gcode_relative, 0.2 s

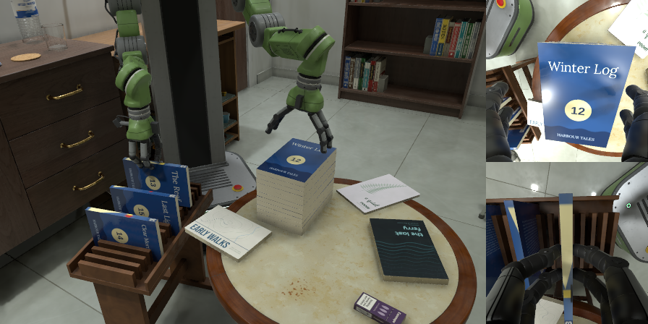R 404 -220 581, 0 0 -100, -81 58 0, 7, tips 18 -11 146, 18 12 146, -18 12 146, -18 -11 146. L 584 180 669, -6 -12 -99, 77 63 -12, 126, tips 19 83 141, 18 -83 141, -18 -83 141, -18 83 141. Base. Camera 1478 -254 1150, -83 26 -49, 31 95 -4

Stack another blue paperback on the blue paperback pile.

T1 G91 G1 X1.7 Y2.5 Z37.9 A0.0 B0.0 C0.0 S0.0
T2 G91 G1 X-11.4 Y-16.2 Z11.0 A-5.4 B3.2 C0.3 S126.1
